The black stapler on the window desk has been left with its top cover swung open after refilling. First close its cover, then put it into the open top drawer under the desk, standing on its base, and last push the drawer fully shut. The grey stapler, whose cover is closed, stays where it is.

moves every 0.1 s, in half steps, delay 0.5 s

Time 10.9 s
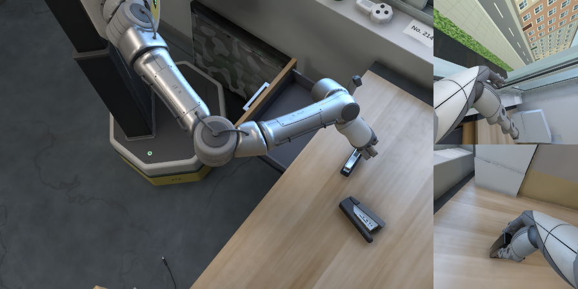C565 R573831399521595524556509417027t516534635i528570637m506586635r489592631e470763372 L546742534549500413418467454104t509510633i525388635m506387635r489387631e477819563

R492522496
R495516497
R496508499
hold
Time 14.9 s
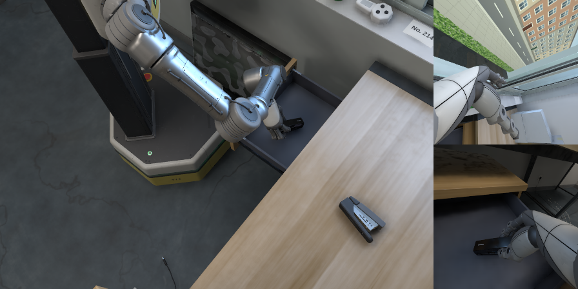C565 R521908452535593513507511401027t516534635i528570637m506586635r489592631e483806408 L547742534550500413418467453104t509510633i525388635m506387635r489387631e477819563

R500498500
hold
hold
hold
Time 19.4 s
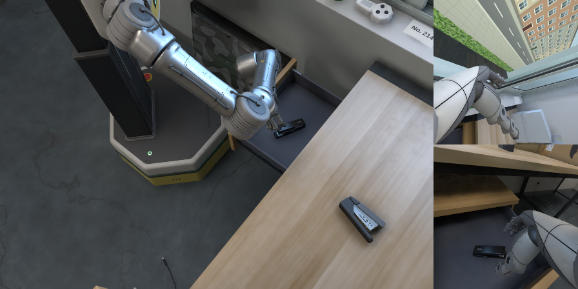C565 R514888455534594511510508401075t511505633i525597635m506597635r489597631e490794406 L547742534550500413418467453104t509510633i525388635m506387635r489387631e476819563

R392502536474472510500e495544631
R401518531476474510500
R414538527482478508500
R447558517489486504500
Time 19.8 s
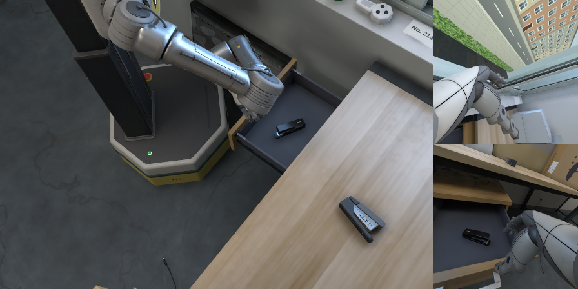C565 R492885462527596503530494405075t511505633i525597635m506597635r489597631e501792425 L547742534550500413418466453104t509510633i525388635m506387635r489387631e476819563

R477572507494494502500
R496576499
R505570494
R518546484
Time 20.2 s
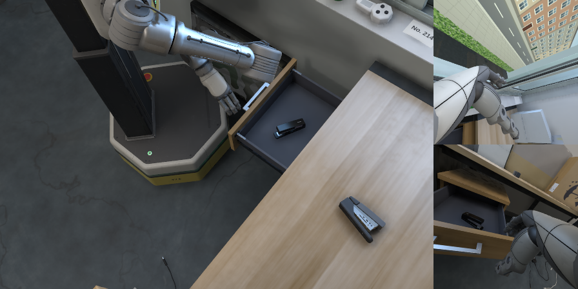C565 R470887469522597491549481415075t511505633i525597635m506597635r489597631e500801452 L547742535550500413418466453104t509510633i525388635m506387635r489387631e477819563

R530522474
R536506468
R541500464499500498500
R553500454499500496500
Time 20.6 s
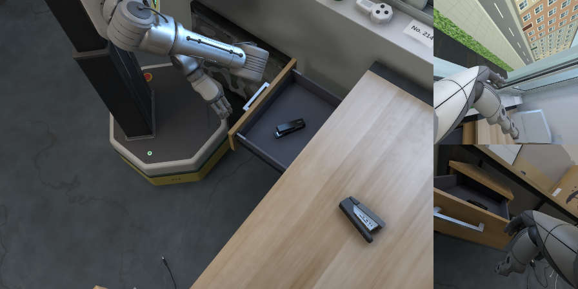C565 R463901470521597487555477419075t511505633i525597635m506597635r489597631e492812458 L547742534550500413418466453104t509510633i525388635m506387635r489387631e477819563

R569502441496500495500m501506500
R583502430496500495500m501510501
R586500425498498494500m502514500
R587500425498498494500m503516500
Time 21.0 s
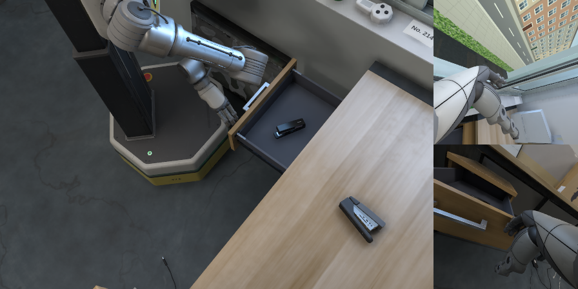C565 R469908466521597487555478419075t511505633i525597635m506597635r489597631e493811455 L547742534550500413418466453104t509510633i525388635m506387635r489387631e477819563

R587500425496500495500m503515499
R589498424496500495500m502511498
R588498426496500495500m500505498
R586498427496498493500m499498498
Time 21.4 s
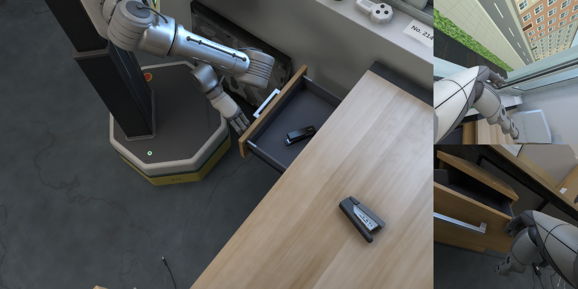C565 R482908455524596485553474420073t511505633i525596635m506593635r489597631e497805448 L546742535550500413418466453104t509510633i525388635m506387635r489387631e477819563

R581498431496498493500
R568498441
R553498454499500496500
R536498468m500501499
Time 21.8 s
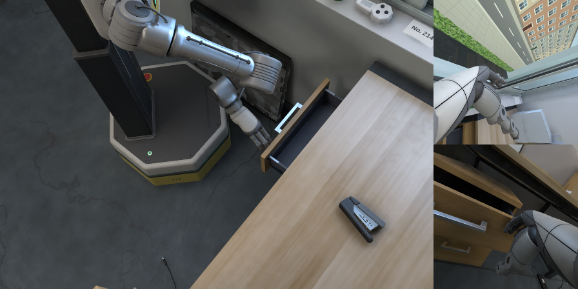C565 R500909439527595484553471420079t511505633i525596635m508603636r489597631e501797439 L547742534550500413418466453104t509510633i525388635m506387635r489387631e477819563

R523498480
R517496486m499501499
R513496488497500499500m499500499
R506498494
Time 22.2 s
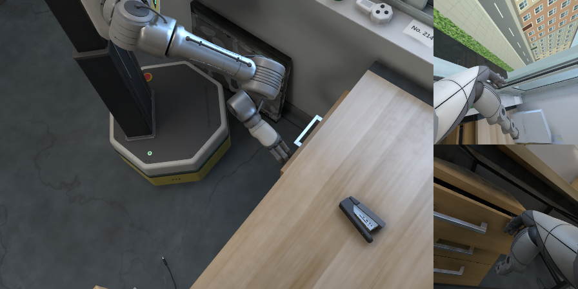C565 R516909425530593482552467421076t511505633i525596635m507599634r489597631e503792432 L547742534550500413418467453104t509510633i525388635m506387635r489387631e477819563

Rm500500499
R500498500
hold
R498498501
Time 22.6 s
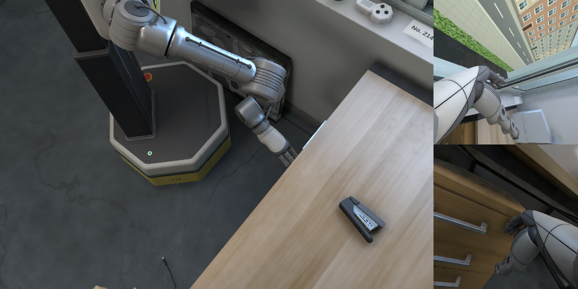C565 R523909420532593481551467421077t511505633i525596635m507599633r489597631e503791430 L547742534550500413418467453104t509510633i525388635m506387635r489387631e477819563

R488496510
R476492522
R454482540
R437470553
R432456557
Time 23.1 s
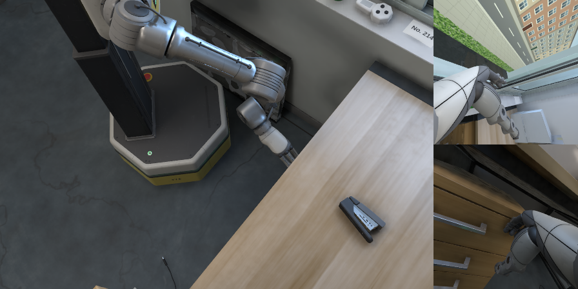C565 R524909419532593480551465421075t511505633i525596635m506597632r489597631e503791430 L547742534550500413418467453104t509510633i525388635m506387635r489387631e477819563

R437450553
R452456540
R468470527
R483486514
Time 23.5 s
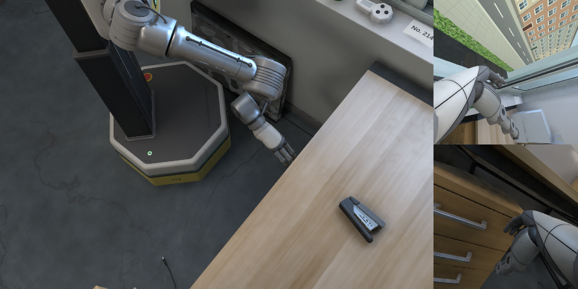C565 R517907425532593480551466421076t511505633i525597635m506598632r489597631e503791431 L547742534550500413418467453104t509510633i525388635m506387635r489387631e477819563

hold
hold
hold
hold
